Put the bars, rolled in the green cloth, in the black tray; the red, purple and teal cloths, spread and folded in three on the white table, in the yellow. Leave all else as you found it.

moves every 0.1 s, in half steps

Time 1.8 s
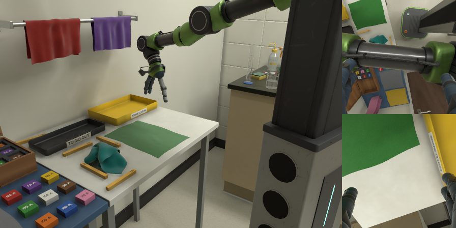C522 R485604568500600500440500580126t500425646i512574647m488574647e534518526 L482462438500600500560500420126t500575645i512426647m488426647e454486477

R506496495 L503500497
hold
R502498496501498504500
R496500498501492507500
R490502500501486514500e504518499
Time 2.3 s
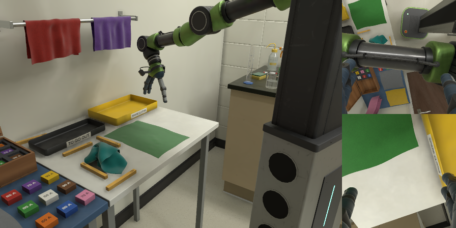C522 R484605568497600500438498579126t500425646i512574647m488574647e534518526 L482462437500600500560500420126t500575645i512426647m488426647e454486477

R483504504501480520500e511520494
R477506506502476527500e513530494
R471506508503470532500e513530494
R466504509505462535500e516532492
R465504508508454538500e518538490
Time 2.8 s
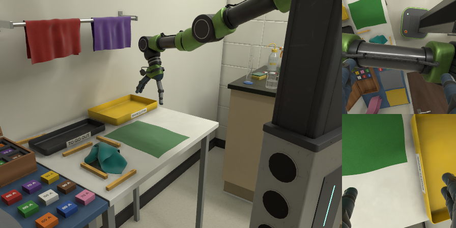C522 R476606570476597499425482563126t500425646i512574647m488574647e536525524 L482462438500600500560500420126t500575645i512426647m488426647e454486477

R462500508510448541500
R465496505513442544500
R468492503515436544500
R475488497518430544500
R482484494521424542500
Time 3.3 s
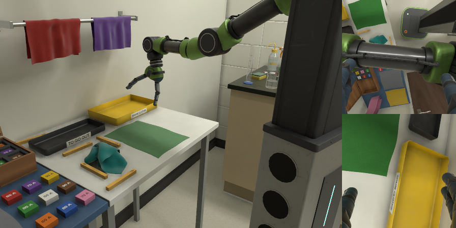C522 R468605571449585490415451521126t500425646i512574647m488574647e542536520 L482462437500600500560500420126t500575645i512426647m488426647e454486477

R491482489526420538500
R503480487531416534500
R514480483535414531500
R527480483539414525500
R537482482542414520500
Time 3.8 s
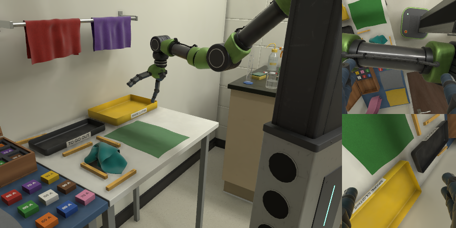C522 R469601568441576473437436456126t500425646i512574647m488574647e550549514 L482462438500600500560500420126t500575645i512426647m488426647e454486477

R547484485545414515500
R555486488548416508500
R562486493549418504500
R566484498550422498500
R568484501552428494500
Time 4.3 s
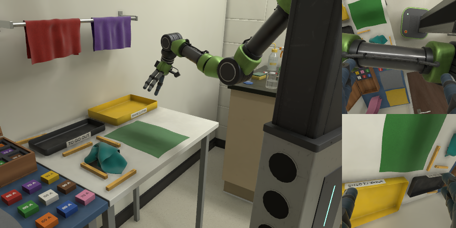C522 R482598567457585470483460410126t500425646i512574647m488574647e560559506 L482462438500600500560500420126t500575645i512426647m488426647e454486477

R569482506552434491500
R570480510552440488500
R567476512548446486500
R563474513546454483500
R557474513541460484500 L502498499
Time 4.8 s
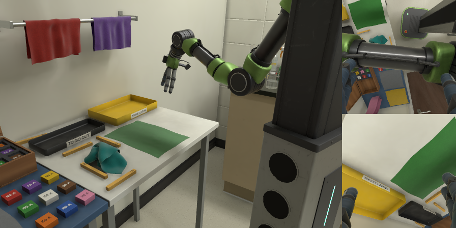C522 R497593570475596490521495402126t500425646i512574647m488574647e568566498 L482462437500600500560500420126t500575645i512426647m488426647e454486477

R550474514539466484500
R543476511533472486500
R536478509527478488500
R529482507521484491500
R519486505515488493500
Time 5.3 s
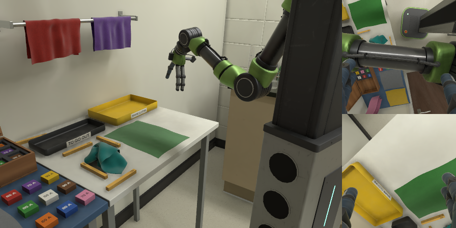C522 R505589573485598508539513409126t500425646i512574647m488574647e573570493 L482462438500600500560500420126t500575645i512426647m488426647e454486477

hold
R506496501
hold
hold
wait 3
R502496496
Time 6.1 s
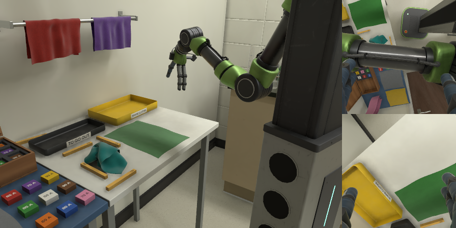C522 R506588574486598510541515410126t500425646i512574647m488574647e574570492 L482462438500600500560500420126t500575645i512426647m488426647e454486477

hold
hold
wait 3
L497500497497498500500
L492500494
L482500491493496498500
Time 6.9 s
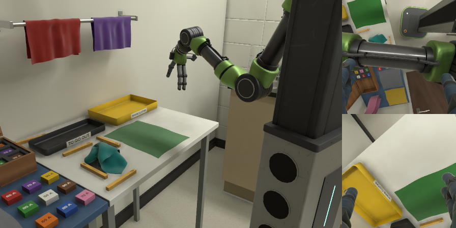C522 R506588573486598510541515410126t500425646i512574647m488574647e574570492 L481462437500600498560499420126t500575645i512426647m488426647e453487476

L476502489490494498500
L467502485487492497500
L464504481483490495500
L463506476478490492500
L472508472472492484500
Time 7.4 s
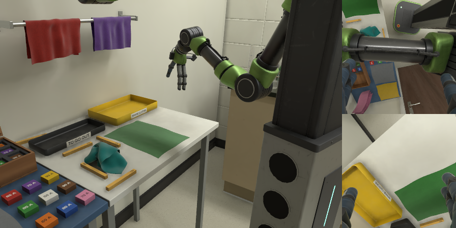C522 R506588573486598510541515410126t500425646i512574647m488574647e574570492 L474463434505599486565486425126t500575645i512426647m488426647e446492470

L490510472470496476500
L510510474466498468500
L525506477464500462500
L535500479460502458500
L537494482458502452500
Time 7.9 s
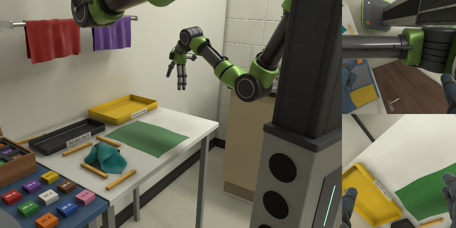C522 R506588573486598510541515410126t500425646i512574647m488574647e574570492 L477464428530587461557451434126t500575645i512426647m488426647e446508466

L535488486455500449500
L531482490453500446500
L526474494450498442500
L523468502448498439500
L516464513445496439500
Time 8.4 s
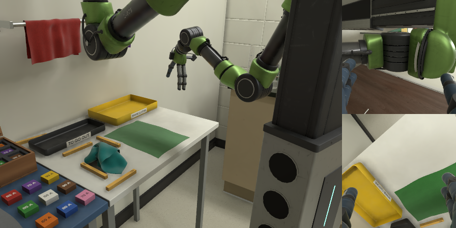C522 R506588573486598510541515410126t500425646i512574647m488574647e574570492 L483458426560547436527412460126t500575645i512426647m488426647e453530460

L507462525444496438500
L496460537440494436500
L488462549438492434500
L477468560434490432500
L467478573433488434500
